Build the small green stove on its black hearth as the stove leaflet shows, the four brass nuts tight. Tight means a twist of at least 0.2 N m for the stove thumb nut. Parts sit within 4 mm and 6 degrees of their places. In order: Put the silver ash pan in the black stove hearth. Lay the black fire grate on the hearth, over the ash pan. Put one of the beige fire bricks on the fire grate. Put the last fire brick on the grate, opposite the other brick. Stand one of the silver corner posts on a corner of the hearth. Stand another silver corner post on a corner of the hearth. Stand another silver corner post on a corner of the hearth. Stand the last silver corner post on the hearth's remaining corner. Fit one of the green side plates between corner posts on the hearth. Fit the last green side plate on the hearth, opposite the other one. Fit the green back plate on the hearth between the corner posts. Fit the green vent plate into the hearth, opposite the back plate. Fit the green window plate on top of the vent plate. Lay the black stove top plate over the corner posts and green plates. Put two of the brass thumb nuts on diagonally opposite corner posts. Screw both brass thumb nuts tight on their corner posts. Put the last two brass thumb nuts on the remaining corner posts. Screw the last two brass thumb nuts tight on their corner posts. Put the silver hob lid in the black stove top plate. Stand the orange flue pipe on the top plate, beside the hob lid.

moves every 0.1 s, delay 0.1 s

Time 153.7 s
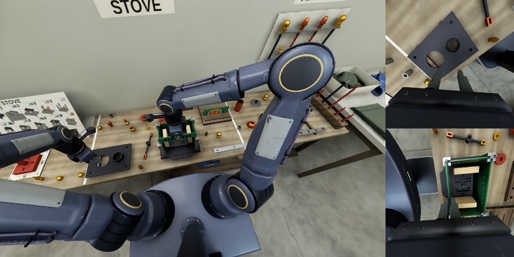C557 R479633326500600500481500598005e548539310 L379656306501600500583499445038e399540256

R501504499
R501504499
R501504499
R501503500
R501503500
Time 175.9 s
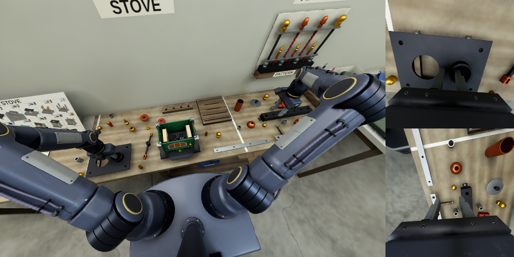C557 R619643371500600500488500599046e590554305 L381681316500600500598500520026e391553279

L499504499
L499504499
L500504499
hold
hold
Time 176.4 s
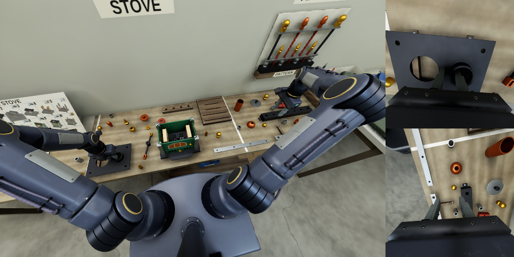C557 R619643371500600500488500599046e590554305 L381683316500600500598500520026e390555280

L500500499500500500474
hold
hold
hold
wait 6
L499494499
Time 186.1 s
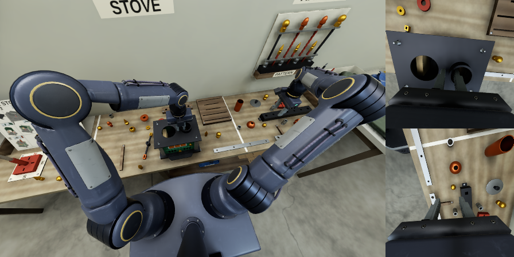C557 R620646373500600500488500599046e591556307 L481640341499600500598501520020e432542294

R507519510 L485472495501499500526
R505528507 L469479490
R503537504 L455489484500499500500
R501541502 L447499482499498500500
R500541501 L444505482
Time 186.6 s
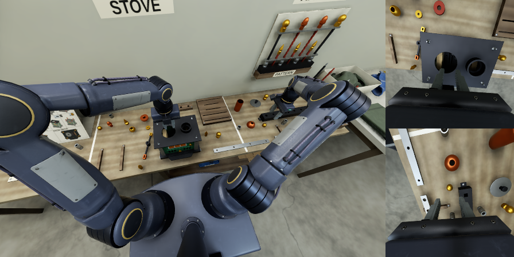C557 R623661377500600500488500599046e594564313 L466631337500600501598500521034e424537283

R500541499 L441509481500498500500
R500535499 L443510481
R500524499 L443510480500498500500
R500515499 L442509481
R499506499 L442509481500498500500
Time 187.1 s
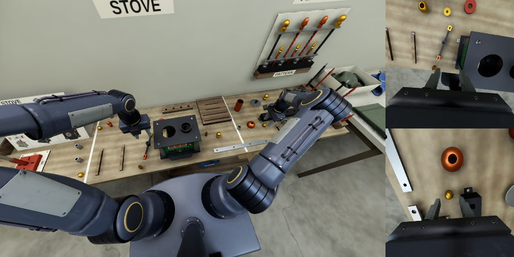C557 R623680377500600500488500599045e597575319 L435636327500600500597500525046e413535266

R499504499500501500500 L443510481
L442511481500498501500
L442510481500498501500
L442509481
L443509482500498501500
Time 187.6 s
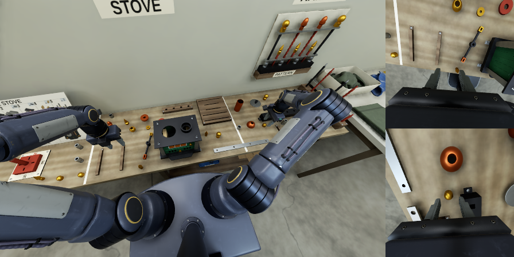C557 R624680378500600501489499599045e598575319 L403642317500600501596499528046e410535256

L444510482
L442510481499498500500
L442510481500498500500
L443510482
L443509482500499501500
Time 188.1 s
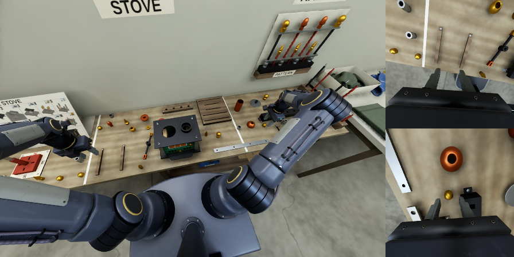C557 R624680378500600501489499599045e598575319 L372648307501600500595499531046e404537257

L444509482500498501500
L444510482500498501500e475517506
L443511481500498500500
L444514481500498500500
L447517483500498501500
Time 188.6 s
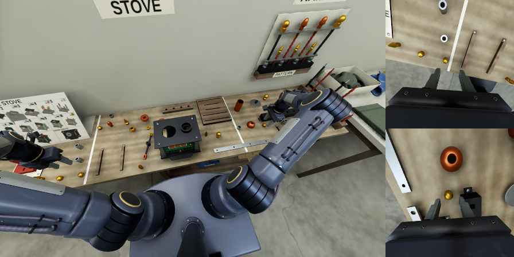C557 R624680378500600501489499599045e598575319 L338655296501600500594499534046e389549262

L451520484
L458523486500499501500
L466528489
L474531492500499501500
L483533495
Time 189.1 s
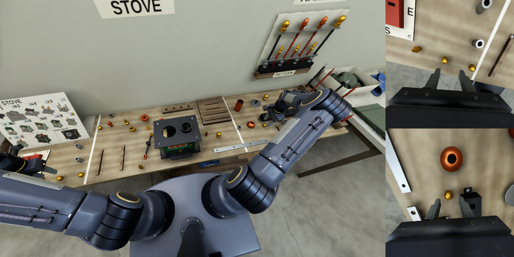C557 R624680378500600501489499599045e598575319 L317668290501600500593500536046e377562264

L490533497
L496525499
L500514499
L501506499
hold
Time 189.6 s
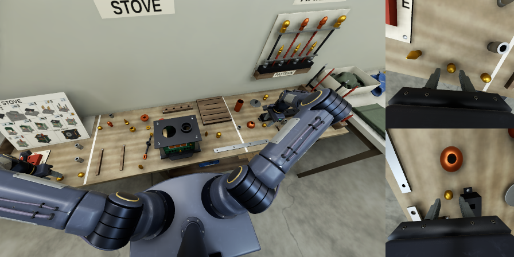C557 R624680377501600501489499599045e598575319 L313681289500600500593500536046e370574266

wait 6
L501499500
L502499500
hold
hold
L501498500
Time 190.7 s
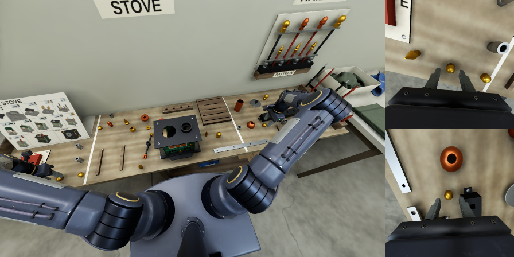C557 R624680378500600501489499599045e598575319 L313682289500600500593500537046e370574266

hold
hold
R499505498 L501501499
R498506498 L501503500
R497508497498499501500 L501504500
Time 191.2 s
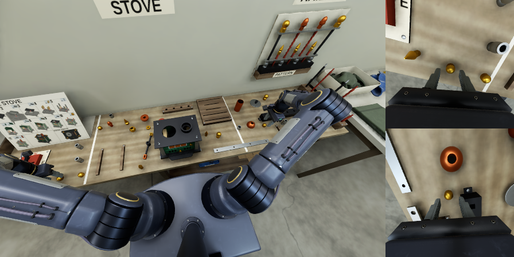C557 R624680378501600501489499599045e598575319 L313682289500600500593500536046e370574266

R496510496 L501504501
R501500500500500500500 L501499500
R499500499498500501500
hold
R499500498
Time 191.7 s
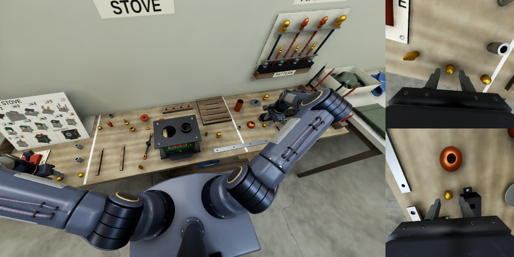C557 R624680377500600501489499599046e598575319 L313683289500600500593500536046e370574266

R499500498
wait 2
R497496497499499500500
R496489496
R497484497
R498486498
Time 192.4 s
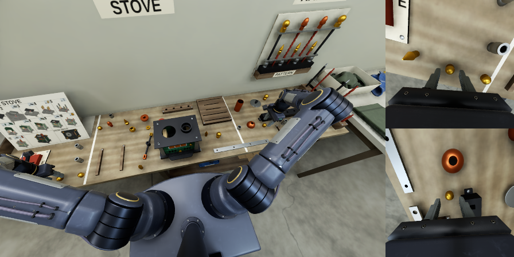C557 R623678376500600500488500599046e597574318 L313683289500600500593500537046e370574266

R498491498
hold
hold
hold
hold
hold
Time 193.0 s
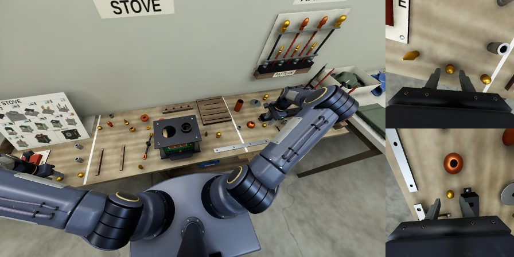C557 R622674376500600500488500599046e596571317 L313683289500600500593500537046e370574266

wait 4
R501500500
hold
hold
hold
R502502500
R503506500
R502512500
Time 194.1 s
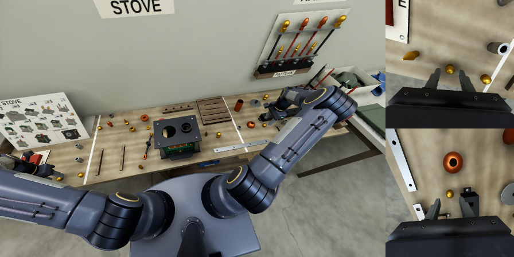C557 R623675376500600500488500599046e597571317 L313683289500600500593500537046e370574266

R501515499
R501513499
R501508500
R500504500
hold
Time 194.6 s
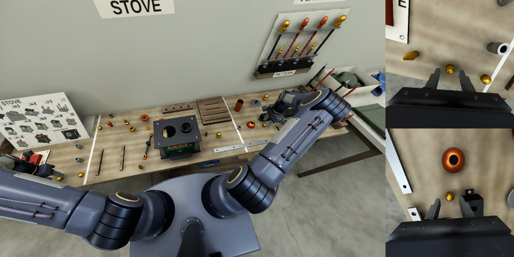C557 R623681376500600500488500599046e598575319 L313683289500600500593500537046e370574266

hold
hold
R500501499 L500501499
R500502499 L500502499
R500503499 L501504499500499499500
R500504499 L501505500
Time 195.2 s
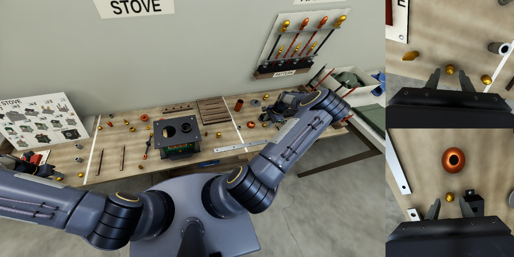C557 R623682376500600500488500599046e598576319 L313683289500600500593500537046e370575266

R500505499 L501505500
R500505499 L500505500
R501504500 L500505499
R500504500 L500505499
R500505499500500501500 L501504499
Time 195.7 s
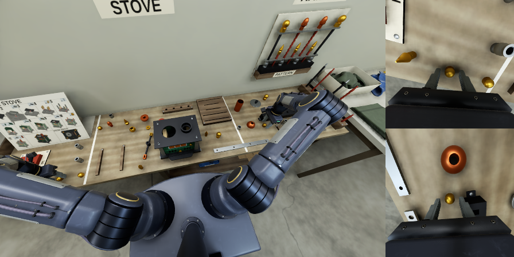C557 R623685376500600500488500599046e598578320 L314687289501600500593499537046e369577267

R500505499 L501503500
R500504499 L500502500
R500504499
R500504499
R501503499
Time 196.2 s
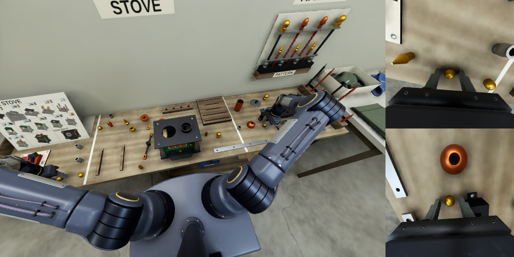C557 R623687377499600500488500599046e599579320 L314688289501600500593499537046e368578267

hold
R501503499499501500474 L501499499501500500473
R501500500500500500500 L501499500500500500500
hold
hold
R500500498
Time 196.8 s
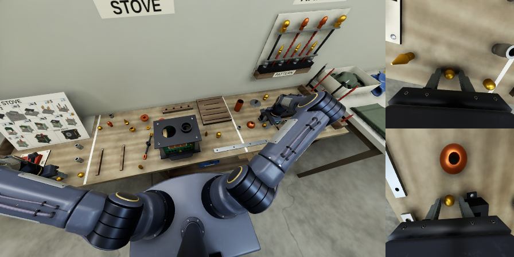C557 R623687377500600500488500599037e599579320 L314688289501600500593499537037e368578267

hold
hold
R500491499500500500521 L500499499500500500491
R500483499
R500475500
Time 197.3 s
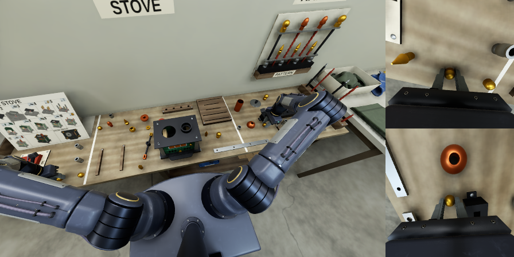C557 R623684376500600500488500599025e598577319 L314688289501600500593499537025e368578267

R500472500
R500477499
R500485499
R500492499
hold
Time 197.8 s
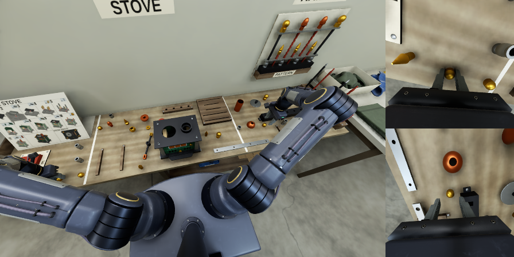C557 R623674376500600500488500599046e597571317 L314688289501600500593499537025e368578267

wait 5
R500503500
R500508501
R501513501
R501516500
R500513499
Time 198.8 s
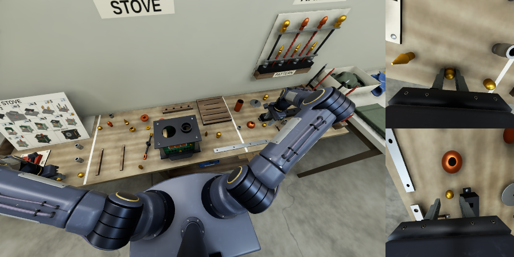C557 R623677377500600500488500599046e597574318 L314688289501600500593499537025e368578267

R500508499
R500505499500501500500
hold
hold
L501499500500500500521
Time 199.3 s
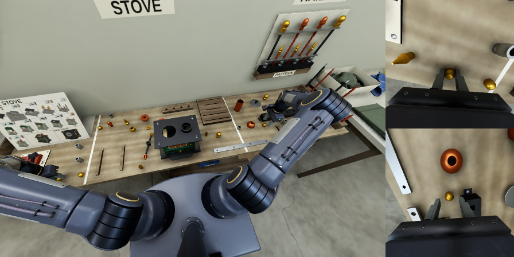C557 R623680378500600501489499599046e598575319 L314688290501600500593499537025e368578267

R500507498 L501499499
R500508498 L501499499501501501500
R500510498
R500512498
R501501500500500500500
R501500499498500500500
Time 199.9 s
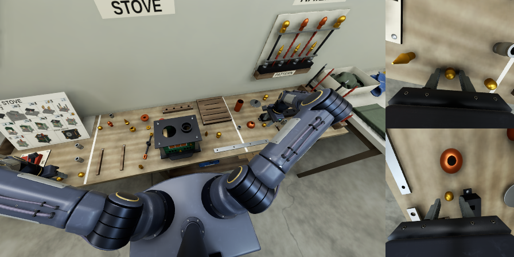C557 R623680378500600503489497599046e599575319 L314688290500600500593500537046e369578267

hold
R499501498499500501500
hold
hold
R499494498499500500500
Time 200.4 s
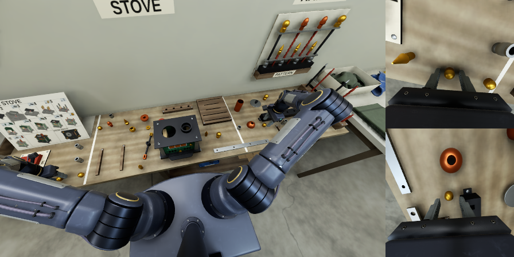C557 R623680377500600502489498599046e598575318 L314688289500600500593500537046e368578267

R498487497
R499484498
R499487498
R500493499
hold
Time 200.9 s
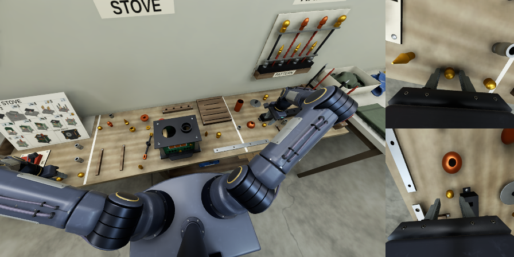C557 R622674377500600501489499599046e597571317 L314688289500600500593500537046e368578267

hold
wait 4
R500507499499499500500
R501514499
R501516500
R501514499
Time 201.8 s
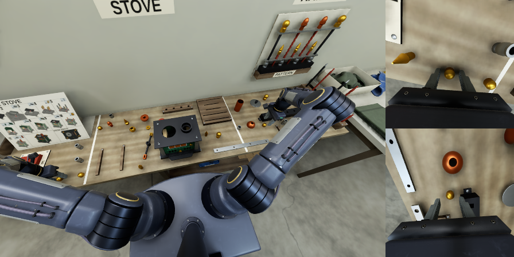C557 R623677377500600500488500599046e597573318 L314688289500600500593500537046e368578267

R500508499
hold
R500505499
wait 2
R500506499
R500508499
R500510498 L500499499
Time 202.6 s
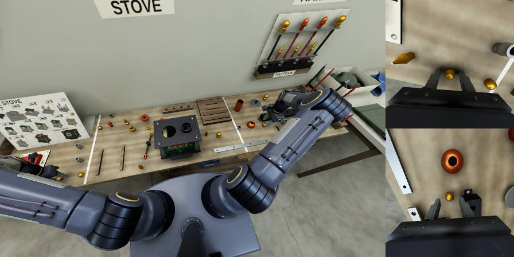C557 R623680377500600501488499599045e598575319 L314688289500600500593500537046e369578267

R500512498
R501501500499500500500 L502498500
R501500499 L502498501
hold
hold
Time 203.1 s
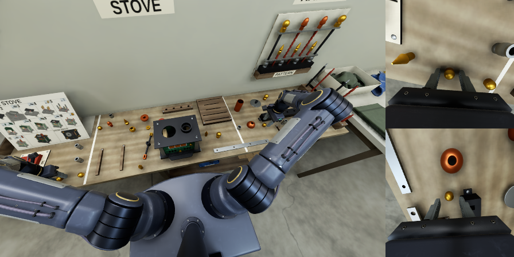C557 R623680377500600501488499599046e598575318 L314688289500600500593500537046e368578267

hold
hold
R499494498498500501500
R499487497
R500485499500500500500
R500487499
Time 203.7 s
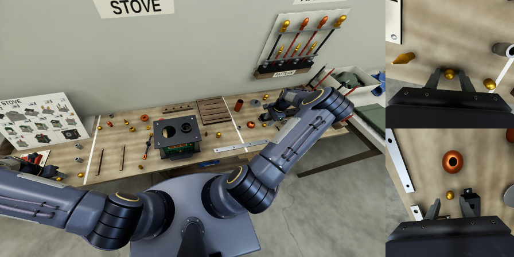C557 R623676377500600499488501599046e597573318 L314688289500600500593500537046e368578267

hold
R500497499
hold
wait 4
R501504500
R502508501501501500500
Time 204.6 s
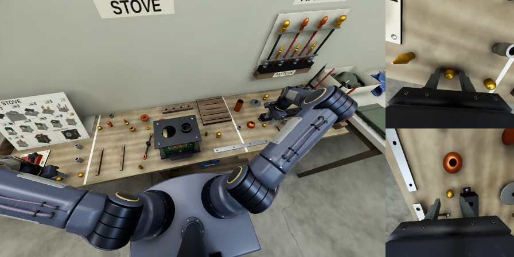C557 R623674377500600500488500599046e597571317 L314688289500600500593500537046e368578267

R502512500
R501515499500500500500
R500513499
R500508499
R500506499
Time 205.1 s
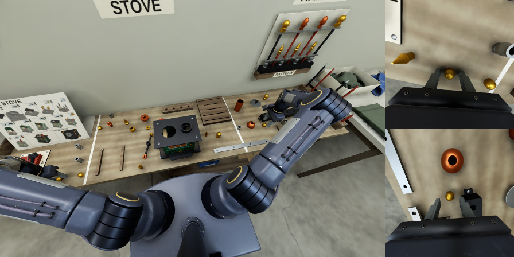C557 R623680377500600500489500599046e598575319 L314688289500600500593500537046e368578267

hold
hold
R500506499
R500508499 L501498499
R500509499
R500511499
